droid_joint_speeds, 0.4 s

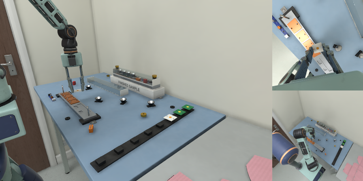R joints -63 33 -30 115 26 38 -54, 374 271 82, 0 0 -100, 94 -34 0, 39. Torso joints 409. Base. Camera 97 -579 355, 59 73 -34, 77 -64 -4

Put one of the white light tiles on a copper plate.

[-0.23, 0.18, 0.20, -0.42, -0.16, 0.16, 0.08, 0.80, 0.001, 0.000, 0.000, 0.000]
